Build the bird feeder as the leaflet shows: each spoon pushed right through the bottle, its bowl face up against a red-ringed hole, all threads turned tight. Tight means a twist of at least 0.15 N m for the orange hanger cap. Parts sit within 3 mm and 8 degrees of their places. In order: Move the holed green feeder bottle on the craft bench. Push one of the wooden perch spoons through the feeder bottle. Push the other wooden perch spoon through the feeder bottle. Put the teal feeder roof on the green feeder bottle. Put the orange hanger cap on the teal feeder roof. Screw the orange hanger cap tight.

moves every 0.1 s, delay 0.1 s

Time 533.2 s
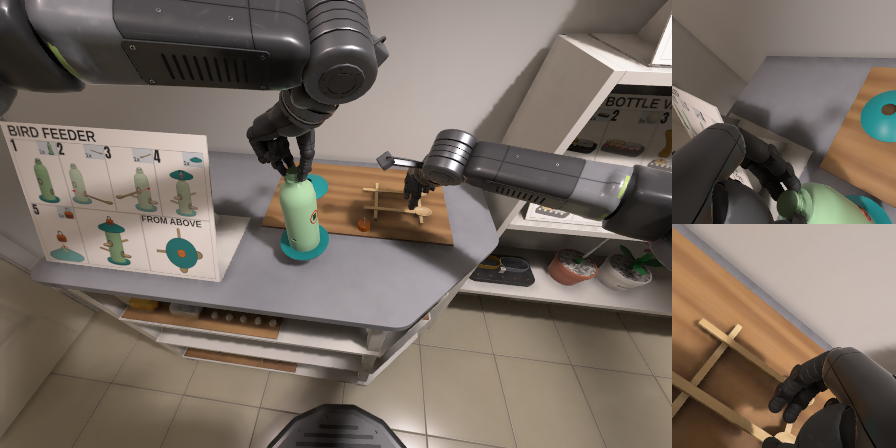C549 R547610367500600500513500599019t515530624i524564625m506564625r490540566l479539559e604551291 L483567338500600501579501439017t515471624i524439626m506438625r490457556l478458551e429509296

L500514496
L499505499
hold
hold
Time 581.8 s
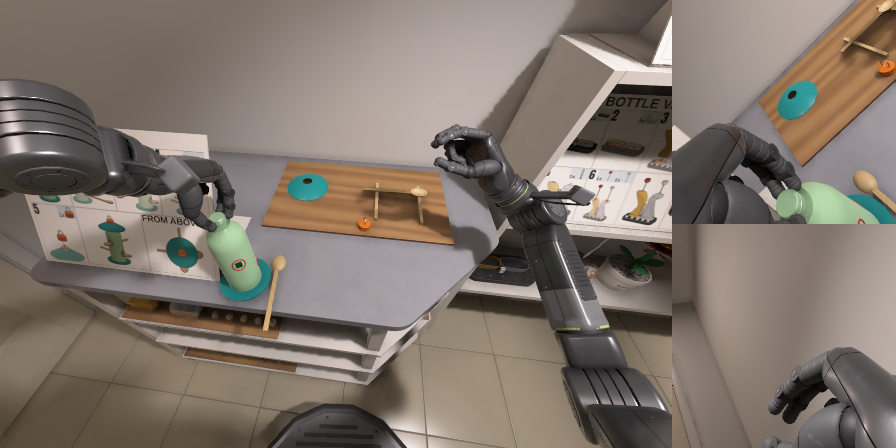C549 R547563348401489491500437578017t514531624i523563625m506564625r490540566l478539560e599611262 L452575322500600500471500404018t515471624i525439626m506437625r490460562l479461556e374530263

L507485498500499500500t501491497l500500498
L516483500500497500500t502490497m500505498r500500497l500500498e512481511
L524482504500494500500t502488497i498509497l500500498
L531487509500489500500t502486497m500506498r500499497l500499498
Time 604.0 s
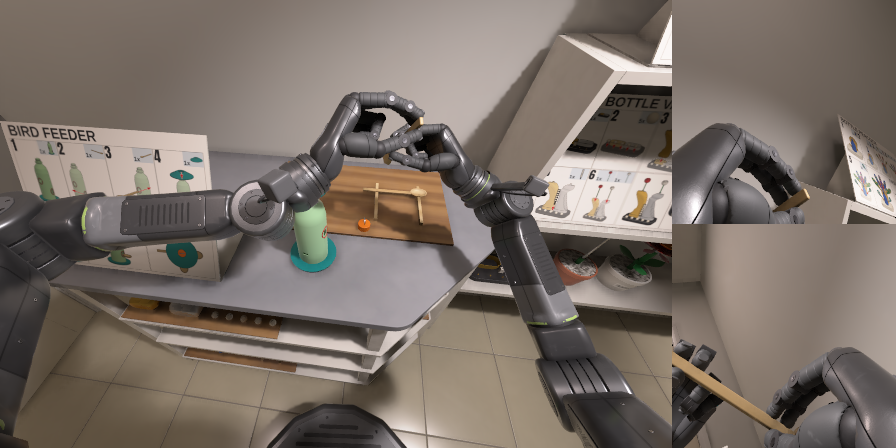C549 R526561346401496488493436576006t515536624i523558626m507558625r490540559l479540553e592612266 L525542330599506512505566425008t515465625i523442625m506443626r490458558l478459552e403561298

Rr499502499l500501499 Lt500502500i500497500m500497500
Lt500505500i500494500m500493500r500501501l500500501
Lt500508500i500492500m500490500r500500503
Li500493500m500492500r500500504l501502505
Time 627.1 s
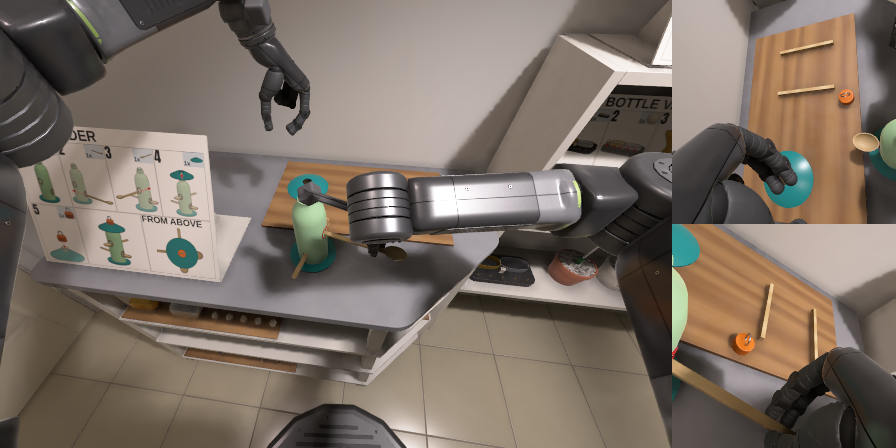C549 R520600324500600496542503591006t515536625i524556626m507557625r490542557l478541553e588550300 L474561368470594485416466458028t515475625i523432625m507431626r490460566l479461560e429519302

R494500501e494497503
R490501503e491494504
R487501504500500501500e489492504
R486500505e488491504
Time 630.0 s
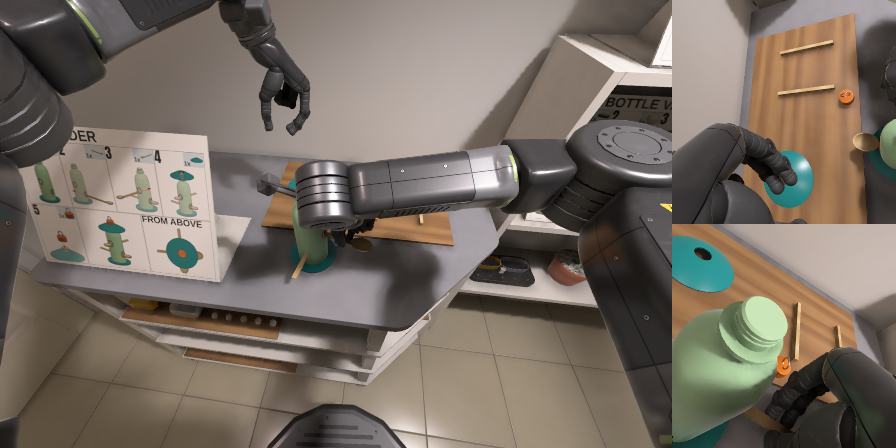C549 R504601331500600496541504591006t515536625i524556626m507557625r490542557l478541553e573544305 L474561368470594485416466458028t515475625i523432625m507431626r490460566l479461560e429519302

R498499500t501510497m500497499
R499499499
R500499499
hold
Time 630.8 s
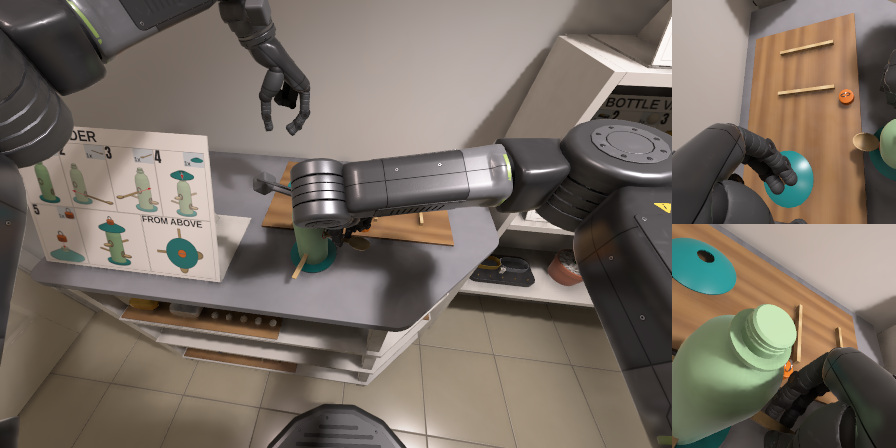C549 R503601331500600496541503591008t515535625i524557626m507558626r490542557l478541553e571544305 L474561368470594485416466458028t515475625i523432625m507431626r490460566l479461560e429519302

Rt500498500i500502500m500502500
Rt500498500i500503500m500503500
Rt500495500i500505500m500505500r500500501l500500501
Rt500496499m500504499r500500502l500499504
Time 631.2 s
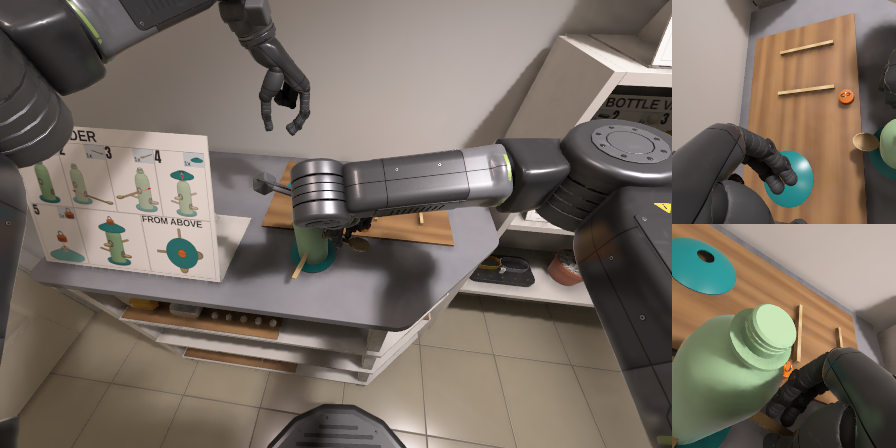C549 R503601331500600496541503591012t515533625i524560626m507561626r490542557l478541553e571544305 L474561368470594485416466458028t515475625i523432625m507431626r490460566l479461560e429519302

Rr500498506
Rt500499499l500500503
R500498499r500500504l500500502
R500492499r500500502
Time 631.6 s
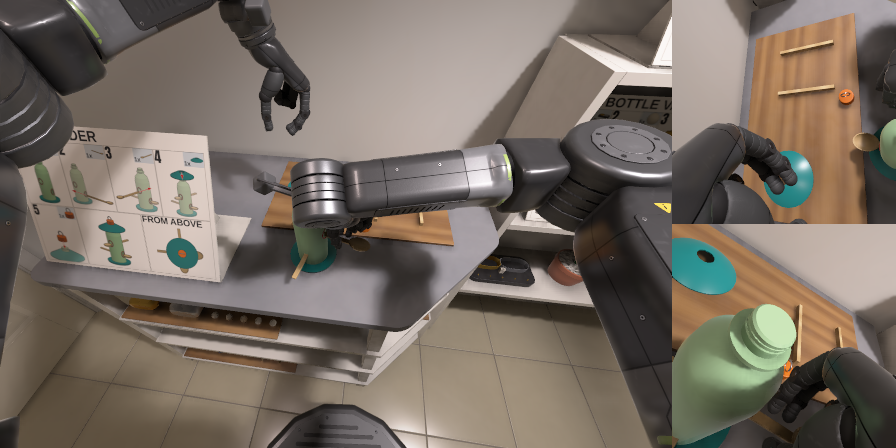C549 R503601331500600496541503591019t515530624i524563626m507564625r490540563l478540557e571544305 L474561368470594485416466458028t515475625i523432625m507431626r490460566l479461560e429519302

R501486498r500500502l501500502
R507485495i499500499r500500502
R514488490501500500500r500500502e515484495
R525493483502499500500t500501500l500499501e524481492
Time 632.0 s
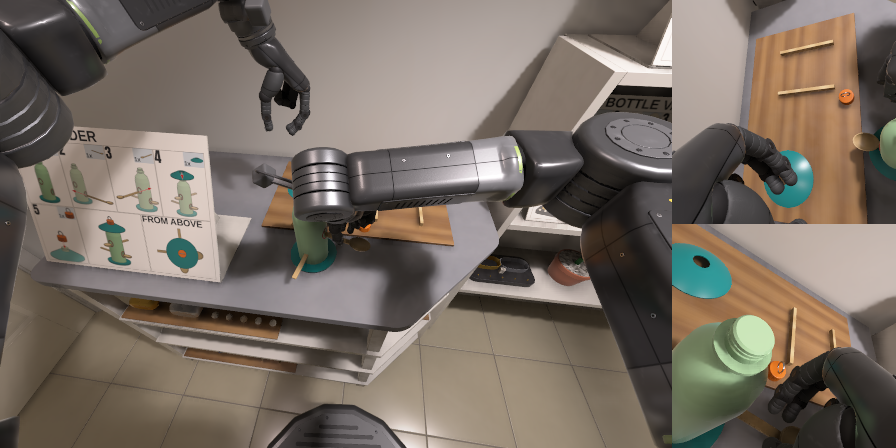C549 R505597330500600496541503591019t515530624i524563625m507564625r490540565l479540559e573542305 L474561368470594485416466458028t515475625i523432625m507431626r490460566l479461560e429519302

R533496478502498500500e532486489
R534499476501498500500e535494488
R530499479502498500500
R520506486501499500500
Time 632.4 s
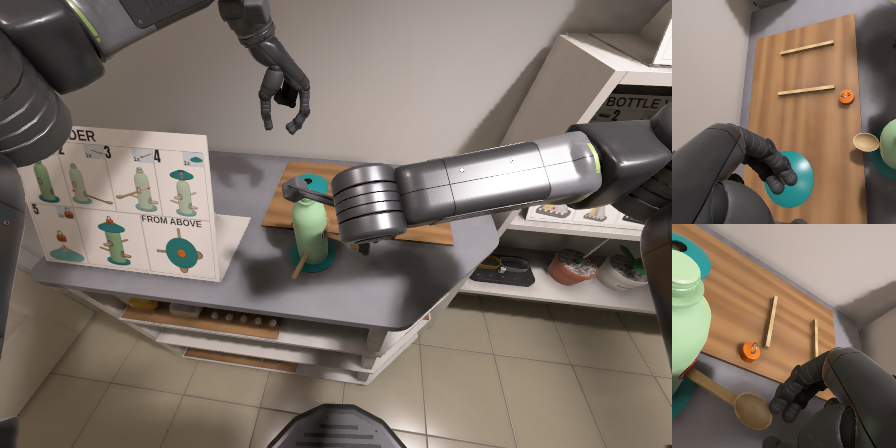C549 R517596322500600499539501592018t515531624i523563625m507564625r490540566l478539559e584536301 L474561368470594485416466458028t515475625i523432625m507431626r490460566l479461560e429519302

R510511493
R499512499
R492509502
R487505504
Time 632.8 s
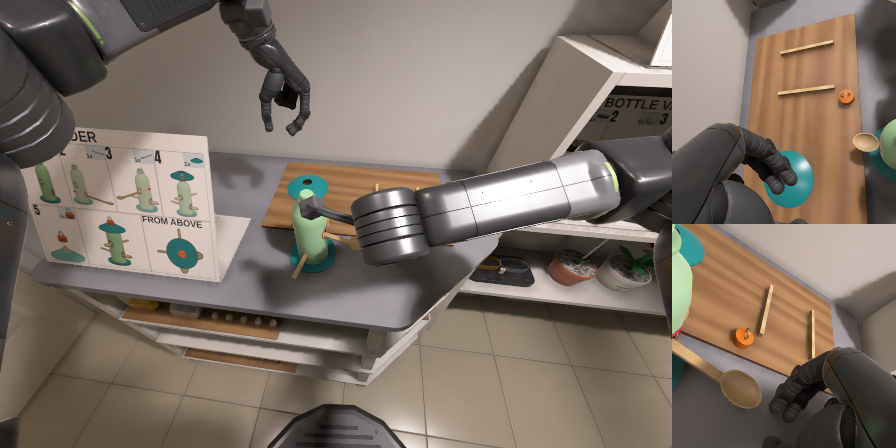C549 R520600320500600500538500592018t515531624i523563625m507564625r490540566l478539559e589538299 L474561368470594485416466458028t515475625i523432625m507431626r490460566l479461560e429519302

R485500505
R483499505
R484499506
R485499506
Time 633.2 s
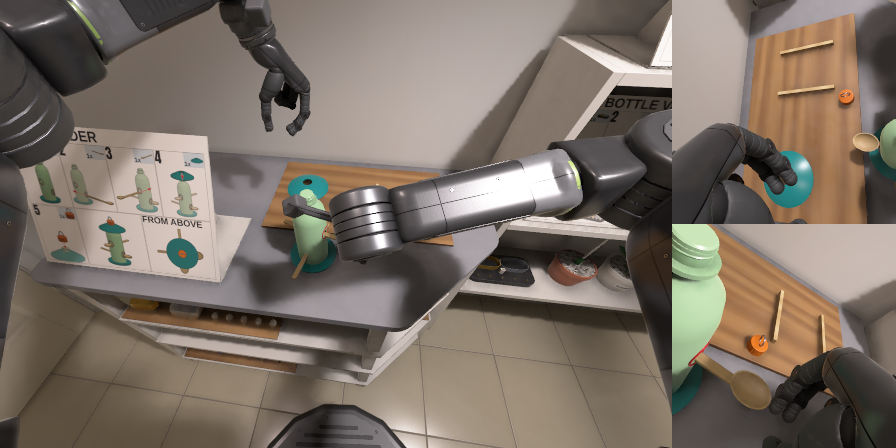C549 R514601322500600500538500592018t515531624i523563625m507564625r490540566l478539559e583539302 L474561368470594485416466458028t515475625i523432625m507431626r490460566l479461560e429519302

R486499505
R488499504
R491499503e491496502
Re495497501
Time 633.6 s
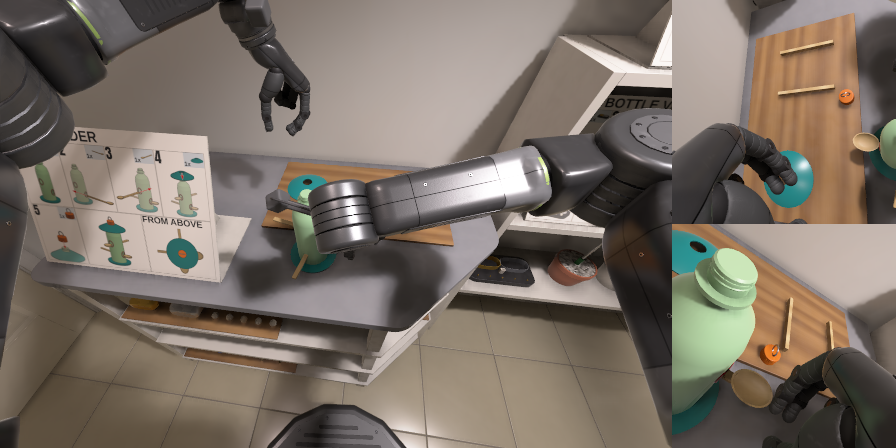C549 R509601325500600499538501592018t515531624i523563625m507564625r490540566l478539559e577540303 L474561368470594485416466458028t515475625i523432625m507431626r490460566l479461560e429519302

hold
R500499499
hold
R502498498 L499498498501499500500
R510495495 L493496492502495500500
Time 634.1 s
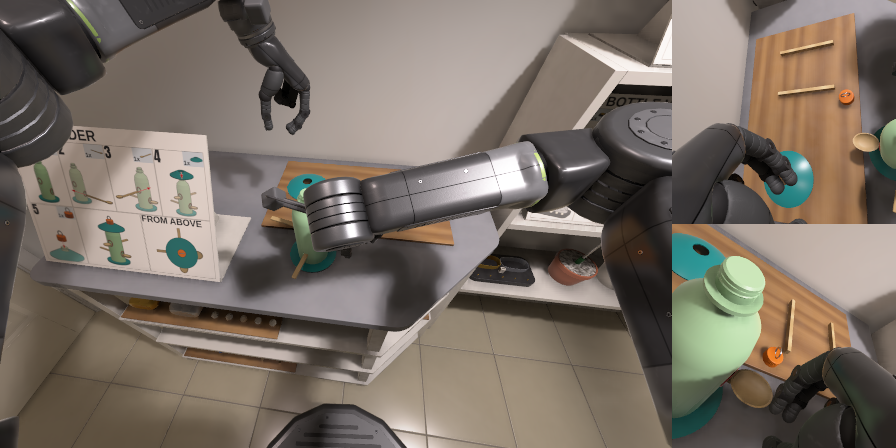C549 R508601325500600500538500592018t515531624i523563625m507564625r490540566l478539559e576539304 L474561368470594485416466458028t515475625i523432625m507431626r490460566l479461560e429519301

R519490491 L486493486503490499500
R524477489 L479490479504486498500
R523463490e525478487 L476489476504483498500
R516452493 L475489474504482498500
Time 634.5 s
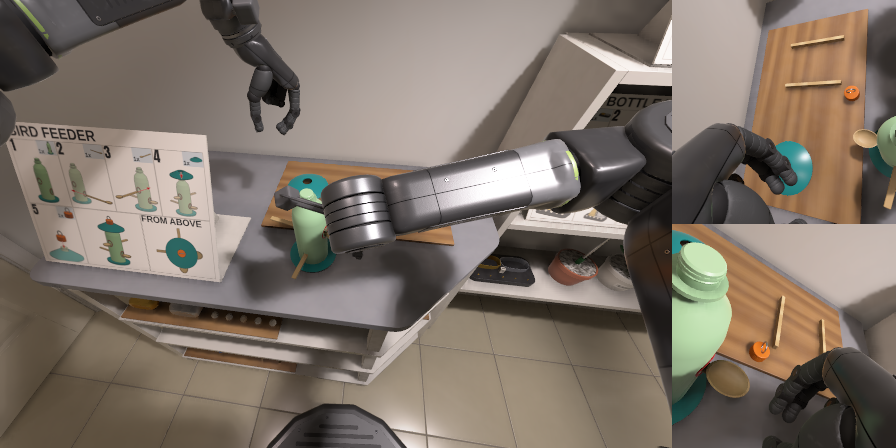C549 R514596322500600500538500592018t515531624i523563625m507564625r490540566l478539559e582537301 L469559363473595485421469447028t515475625i523432625m507431626r490460566l479461560e418515296

R507447496e508458483 L475489475504482497500e463488471
R502444499e502449480 L474488475505482497500
R500446499e501455480 L474488474505482498500
R500455499e500471485 L474489474504482498500
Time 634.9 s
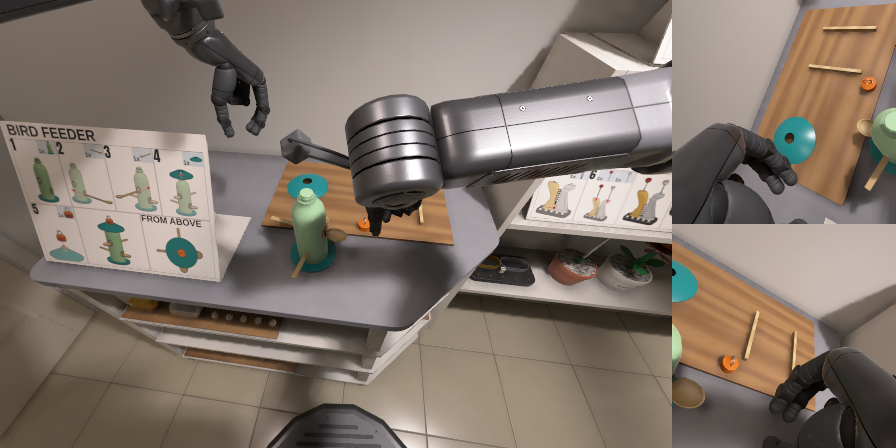C549 R518573321500600500538500592018t515531624i523563625m507564625r490540566l478539559e588516292 L457554352481597485439477424028t515475625i523432625m507431626r490460566l479461560e399510281

R501466499e500484491 L475489475504482498500
R501480500e500491495 L475489475504482498500
L475488474504481498500
L475489474504482498500e476510475
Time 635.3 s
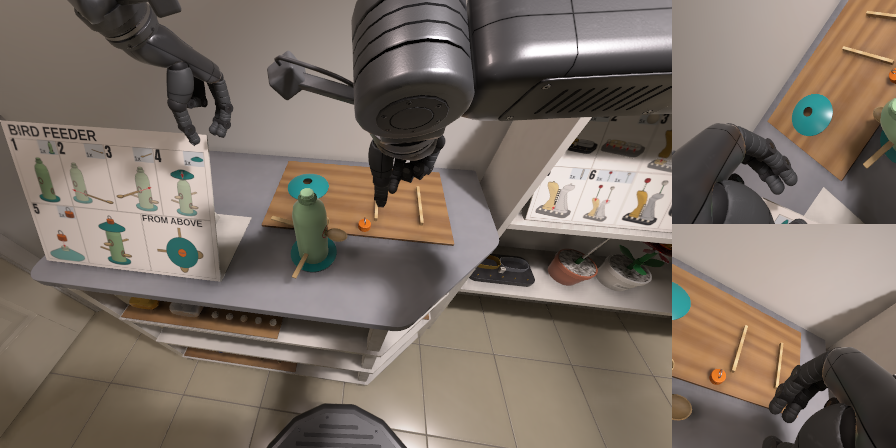C549 R518561321500600500538500592018t515531624i523563625m507564625r490540566l478539559e588511290 L447550342488599488460484410028t515475625i523432625m507431626r490460566l479461560e387509268

L475488474504482498500e477514477
L475488474504482498500e478518479
L475488475505482499500e480518480
L475488474505481499500e482519482
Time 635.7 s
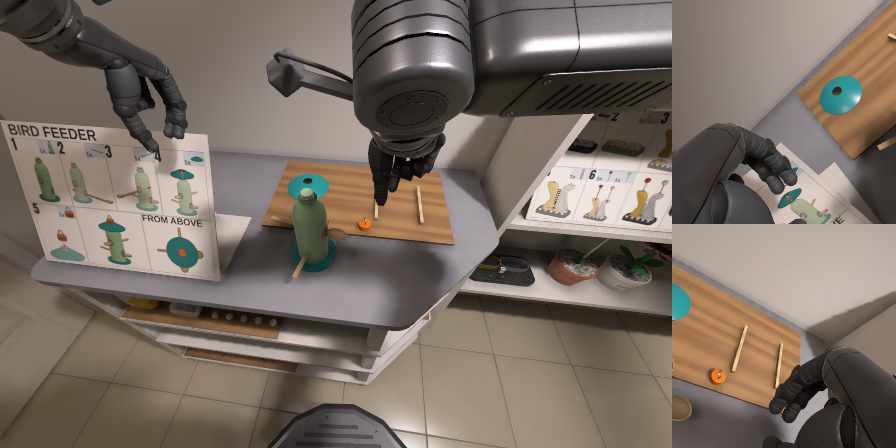C549 R518561321500600500538500592018t515531624i523563625m507564625r490540566l478539559e588511290 L436546331494599492485491402028t515475625i523432625m507431626r490460566l479461560e378516259

L476488474504482498500e485518484
L476489474503482498500e486520486
L477490476503483499500
L482491480503486499500
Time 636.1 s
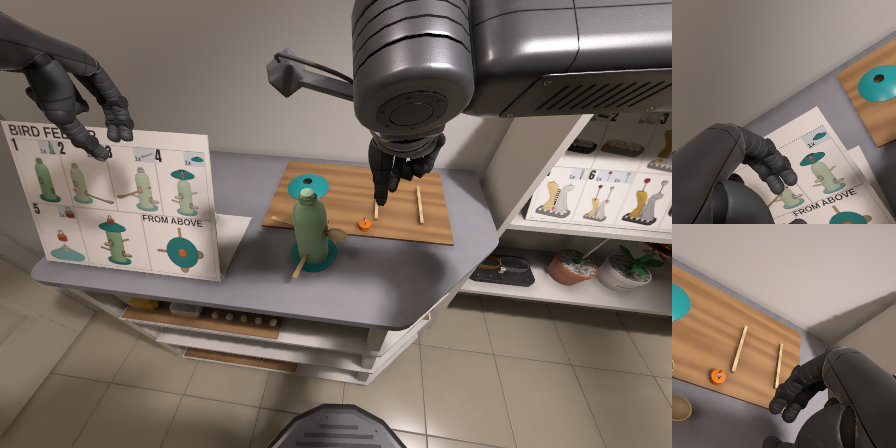C549 R518561321500600500538500592018t515531624i523563625m507564625r490540566l478539559e588511290 L426542322499600497511498401028t515475625i523432625m507431626r490460566l479461560e372524252

L488492485502490499500
L494495491501495500500
hold
hold
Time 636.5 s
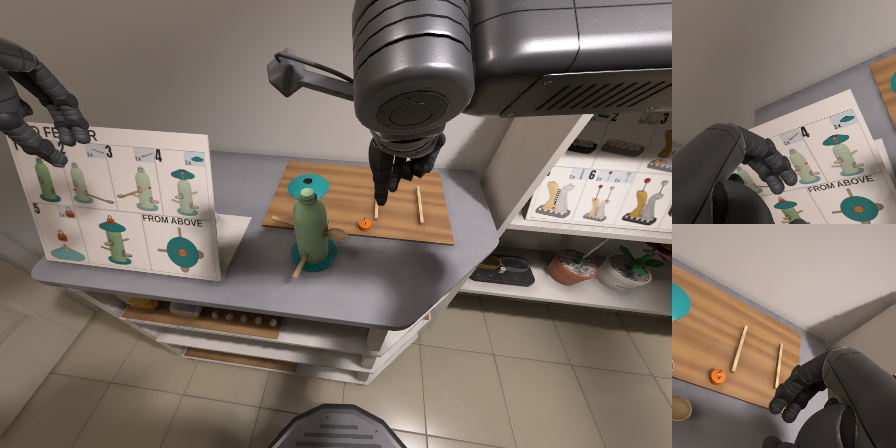C549 R518561321500600500538500592018t515531624i523563625m507564625r490540566l478539559e588511290 L421540317500600501523501403028t515475625i523432625m507431626r490460566l479461560e370526249

hold
hold
hold
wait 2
B500501504
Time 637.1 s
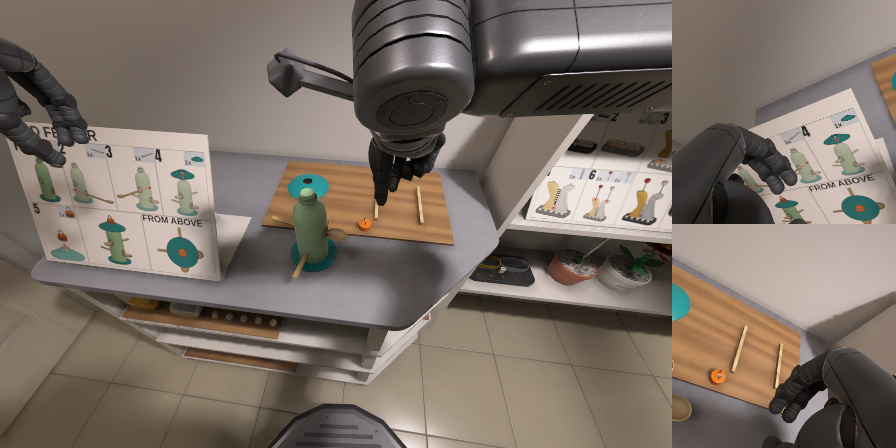C549 R518561321500600500538500592018t515531624i523563625m507564625r490540566l478539559e588511290 L421540317500600500523500403028t515475625i523432625m507431626r490460566l479461560e370526249

B502505515
L501499498 B503510531
L499500499 B504515547
B505520560
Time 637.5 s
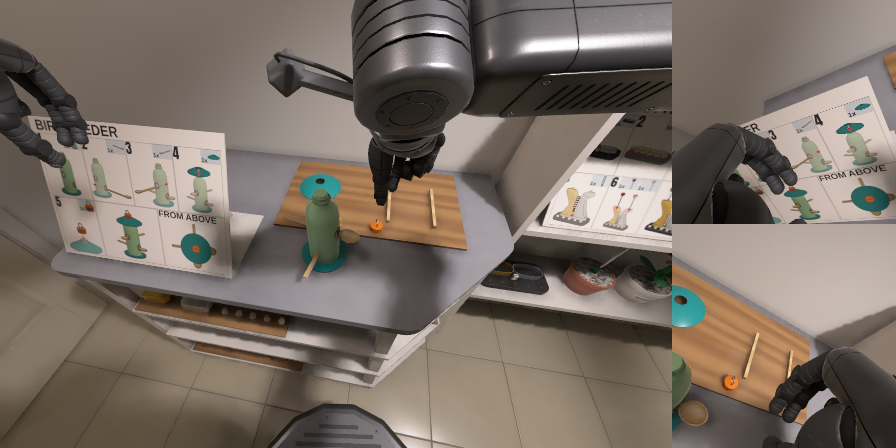C549 R518561321499600500538501592018t515531624i523563625m507564625r490540566l478539559e587511290 L421540316499600500523500403028t515475625i523432625m507431626r490460566l479461560e370526249

B506522568
B507523572
B506523571
B506522567
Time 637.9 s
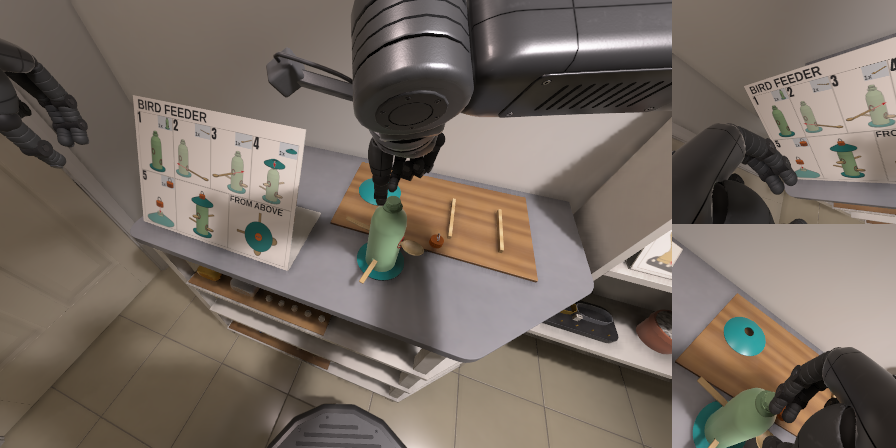C549 R518561321500600500538500592018t515531624i523563625m507564625r490540566l478539559e588511290 L421540317500600500523500403028t515475625i523432625m507431626r490460566l479461560e370526249

B505519557
B504514543
B502509528
B501503512
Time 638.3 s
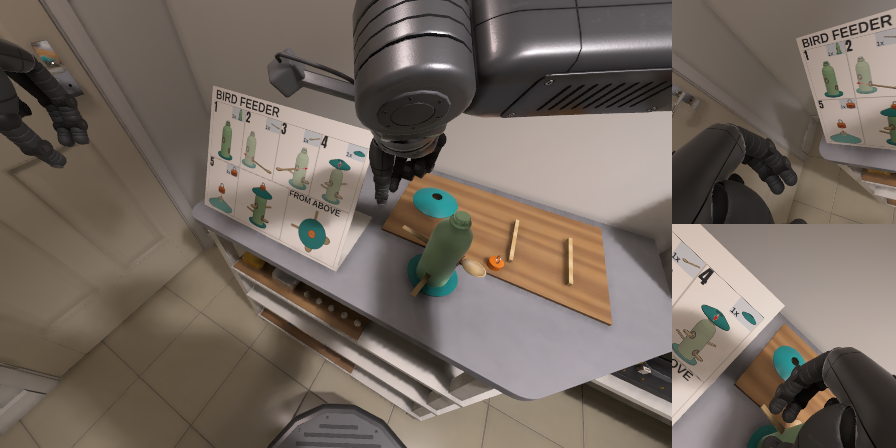C549 R519561321500600500538500592018t515531624i523563625m507564625r490540566l478539559e589511290 L422540316500600500523500403028t515475625i523432625m507431626r490460566l479461560e371525249

hold
hold
hold
hold
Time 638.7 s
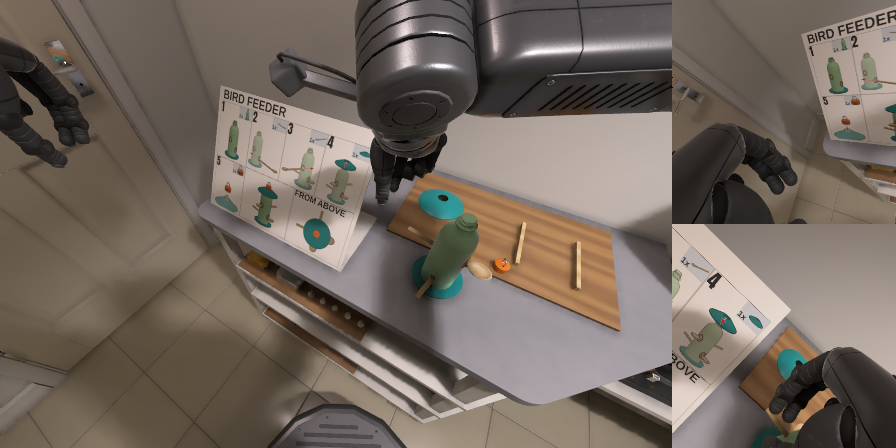C549 R518561321500600500538500592018t515531624i523563625m507564625r490540566l478539559e587511290 L421540317500600500523500403028t515475625i523432625m507431626r490460566l479461560e370525249

hold
hold
hold
hold
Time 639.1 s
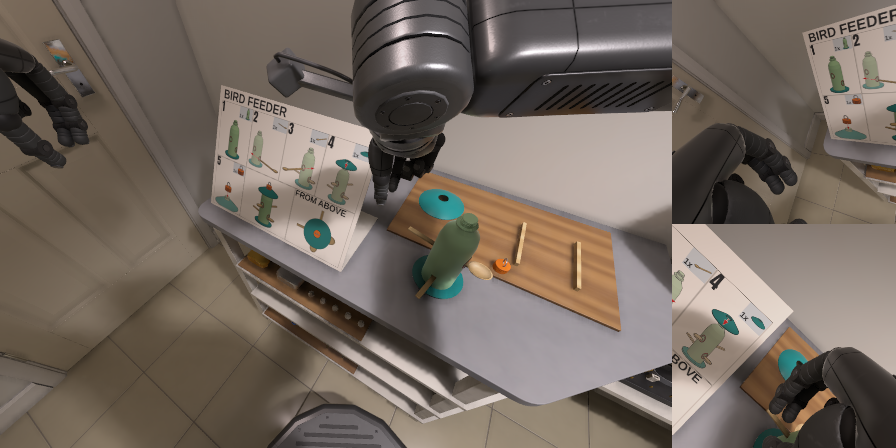C549 R518561321500600500538500592018t515531624i523563625m507564625r490540566l478539559e588511290 L421540317500600500523500403028t515475625i523432625m507431626r490460566l479461560e371526249

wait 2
Rt500498501i500503501m499499500
Rt499488502i499514503m499491494
Rt500473502i498529502m498479474
Rt500464499i494532499m500480457
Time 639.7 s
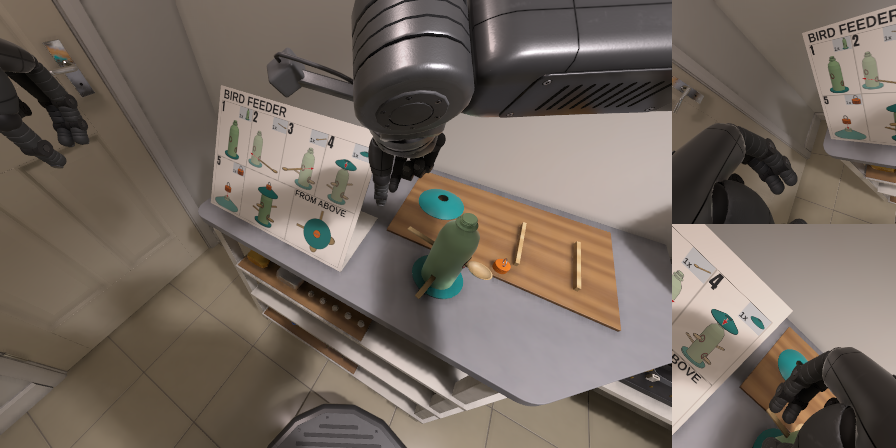C549 R518561321500600500538500592022t515528625i523567626m506562624r490540566l478539559e588511290 L421540317500600500523500403028t515475625i523432625m507431626r490460566l479461560e370526249

Rt501470497i495528496m500489461
Rt500481496i494516496m501500476
Rt500491498m501502490
hold
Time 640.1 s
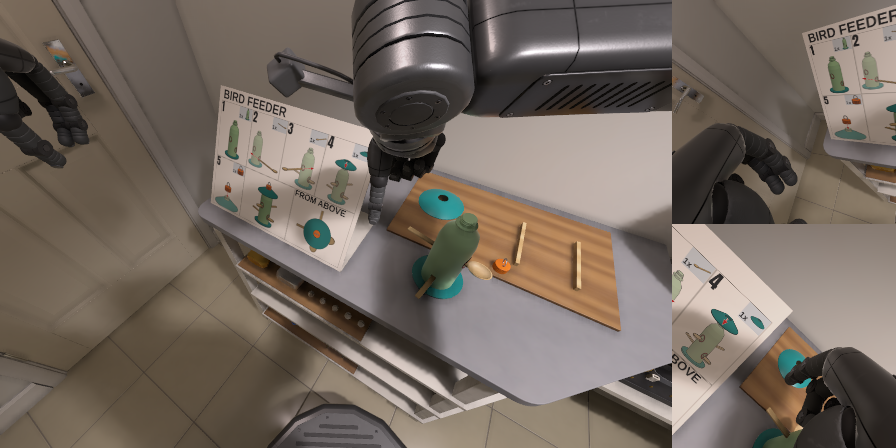C549 R518561321500600500538500592066t515492624i517603625m506542579r490540566l478539559e588511290 L421540317500600500523500403028t515475625i523432625m507431626r490460566l479461560e370526249

hold
R512499510499501501500t500507502i499493502m500500499
R523499522498502501500t500512502i500486502
R533500533497502501500t500511501i500483497
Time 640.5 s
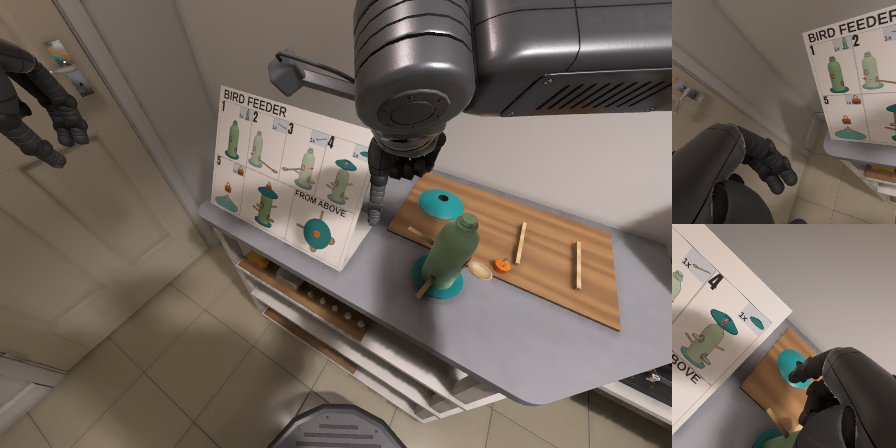C549 R520561322499600499539501592070t515489623i515604624m506544575r490540566l478539559e589512290 L421540317500600500523500403028t515475625i523432625m507431626r490460566l479461560e371526249

R537500538497503502500t500510500i500488495
R539500540497503502500t500508495i500491487
R539499540496503502500t500510489i501489485e515509495
R539499540497503502500t501512483i501489488
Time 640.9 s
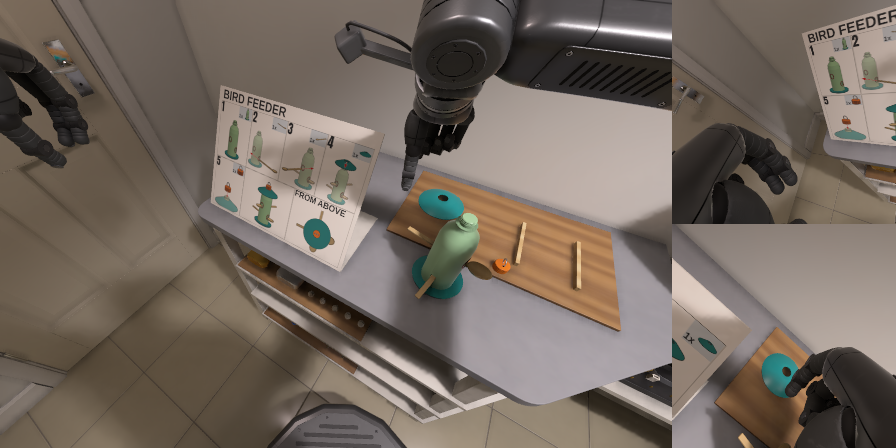C549 R535561339497600493542507590043t515505623i515583616m506544574r490540566l478539559e599519287 L421540317500600500523500403028t515475625i523432625m507431626r490460566l479461560e370526249

R540499540497503502500t501510486i501497494
R540502540497503502500t501508492i501498499
R539504540497503502500t500504497i500498500
R535514536497503501500t500504499
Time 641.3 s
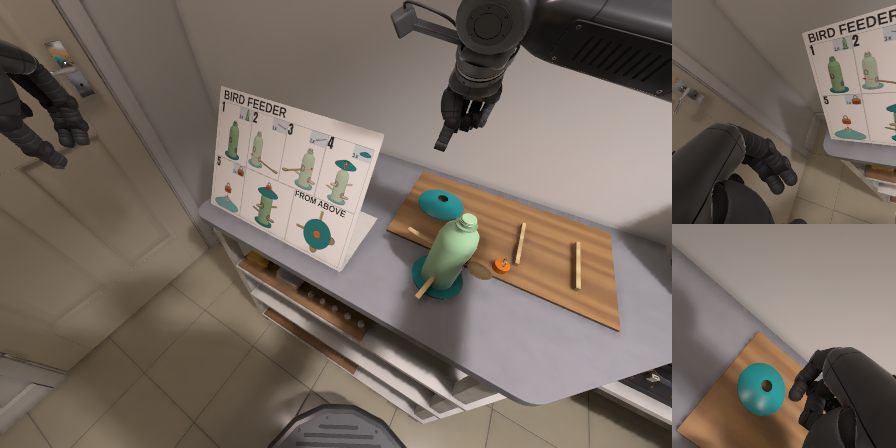C549 R549562354494599489545513588028t516516607i516576608m506544574r490540566l478539559e602522287 L421540317500600500523500403028t515475625i523432625m507431626r490460566l479461560e370526249

R531526532498503501500t500502499i500498499r500500499
R526538525499502501500i500499500r499500500e502520506
R521545521499502501500i500498500r500500499e500520507
R519549518499501501500t500503499i500496499m500500497r500500497l501500498e500522507
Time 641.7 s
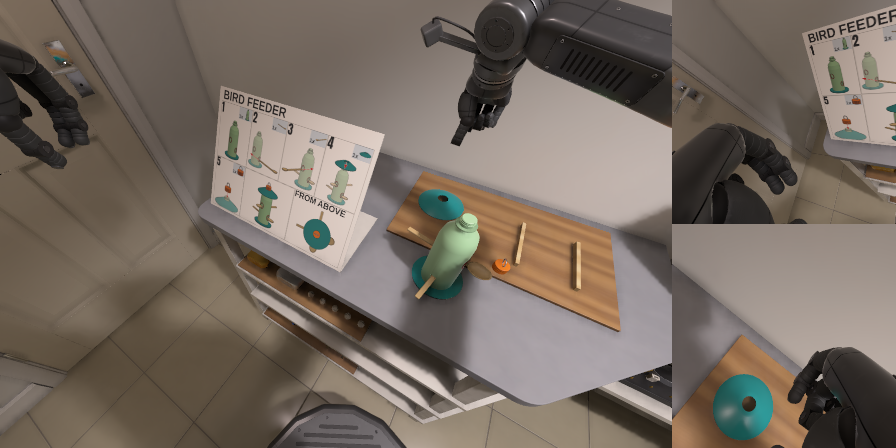C549 R563574369491598484548518586023t516520606i517573607m506544574r490540566l478539559e602531291 L421540316500600500523500403028t515475625i523432625m507431626r490460566l479461560e370526249

R517548518499501501500t500501500i500501500m500499500r500500501l501500500e498523507
R518549518499502501500m500500501r500500501
R517547518t500499501
R517548516499501501500
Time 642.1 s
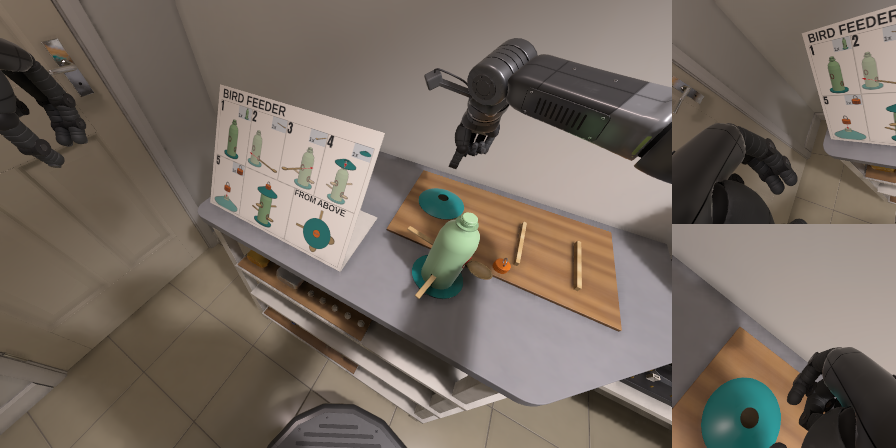C549 R570592376489598482550521584021t516521606i517573607m506543574r490540566l479539559e601538293 L421539316500600500523500403028t515475625i523432625m507431626r490460566l479461560e370526249

R516547515499501501500
R511539510
R505529505
R502516501e496506503
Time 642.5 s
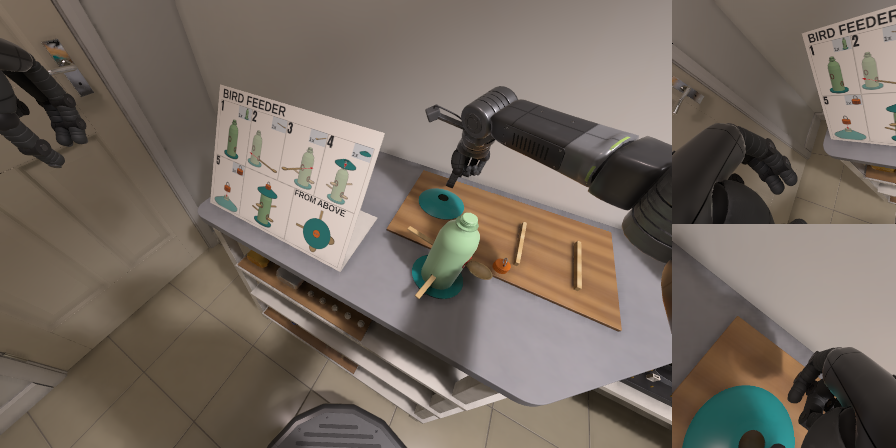C549 R576611382488597480551523583023t516521607i517574607m506544575r490540566l479539559e597549296 L421540316500600500523500403028t515475625i523432625m507431626r490460566l479461560e370526249

hold
hold
R500499499
R500500499
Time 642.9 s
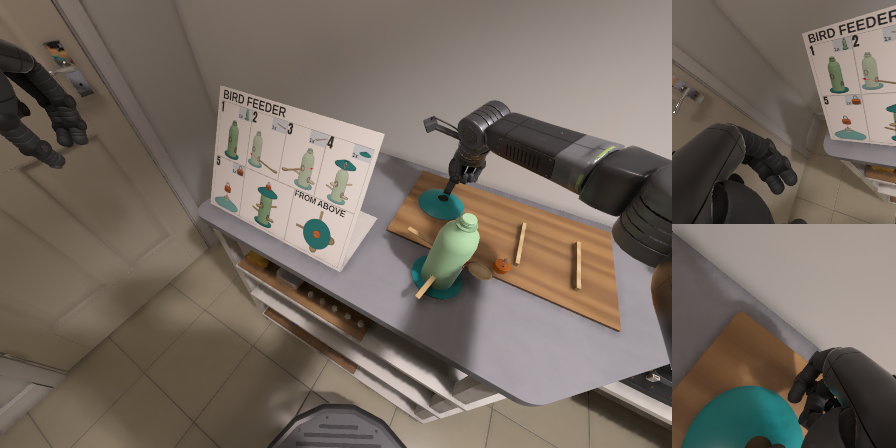C549 R576615382488597481551522583023t516521607i517574607m506544575r490540566l479539559e596551297 L421540316500600500523500403028t515475625i523432625m507431626r490460566l479461560e370526249

R500506500
R499511499
R499513499
R500510499
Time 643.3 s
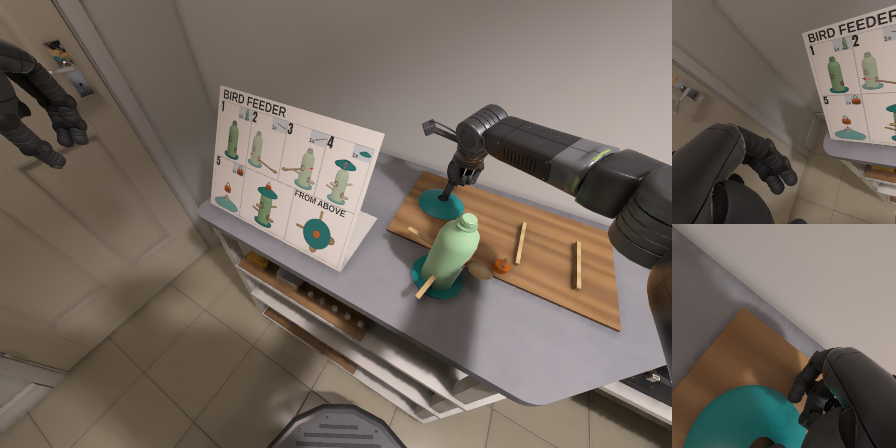C549 R576618383488597481551522583023t516521607i517574607m506544575r490540566l479539559e596552297 L421540316500600500523500403028t515475625i523432625m507431626r490460566l479461560e370526249

R501509499
R501507499
R500504499
hold
